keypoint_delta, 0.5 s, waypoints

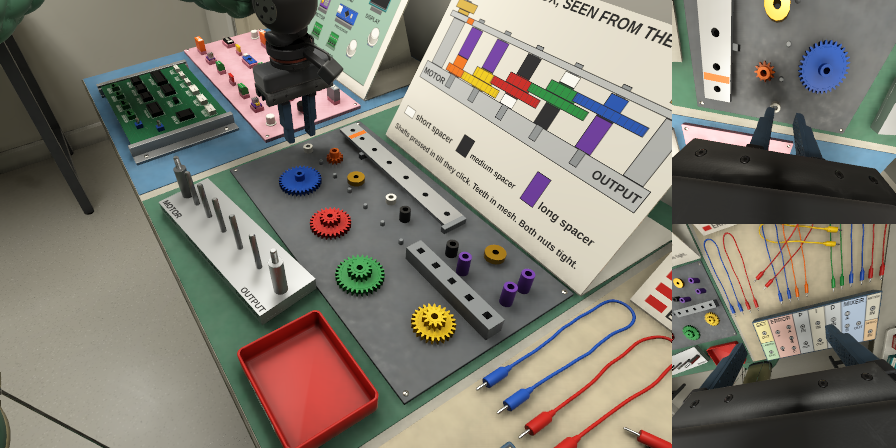R 227 203 85, 0 100 0, 51 0 -86, 110. L -79 438 673, 0 100 0, -86 0 -51, 27. Camera 485, -3 70 72, 100 4 0

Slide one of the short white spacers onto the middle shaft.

R499499499 L510506509501500501502499501
